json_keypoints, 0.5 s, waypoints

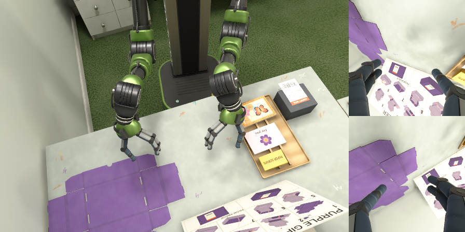R 747 -306 131, 59 31 -74, 2 92 40, 86, tips 0 -52 145, 12 51 146, -12 51 146. L 758 -19 115, 58 -34 -74, 1 91 -41, 106, tips 0 62 146, 12 -61 147, -12 -61 147. Base. Camera 1072 -183 974, -48 1 -88, 15 98 -8
{"right": {"points": [675.9, -343.1, 220.1, 745.9, -354.0, 109.7, 748.3, -257.3, 152.3], "thumb": [0.0, -52.0, 145.4], "index": [11.5, 50.8, 146.4], "middle": [-11.5, 50.8, 146.4]}, "left": {"points": [688.0, 22.0, 203.1, 758.9, 38.4, 88.8, 757.1, -76.3, 140.4], "thumb": [0.0, 62.1, 145.6], "index": [11.5, -61.0, 146.6], "middle": [-11.5, -60.6, 147.1]}, "base": [0.0, 0.0, 0.000]}

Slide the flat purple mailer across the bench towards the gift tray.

{"right": {"points": [676.4, -344.6, 219.1, 746.3, -355.5, 108.6, 748.7, -258.6, 151.4], "thumb": [0.0, -52.5, 145.6], "index": [11.5, 51.2, 146.3], "middle": [-11.5, 51.2, 146.3]}, "left": {"points": [688.3, 20.9, 202.9, 759.3, 37.3, 88.6, 757.3, -77.5, 140.2], "thumb": [0.0, 62.0, 145.7], "index": [11.5, -61.3, 146.6], "middle": [-11.5, -60.1, 147.0]}, "base": [13.7, -84.3, 0.033]}
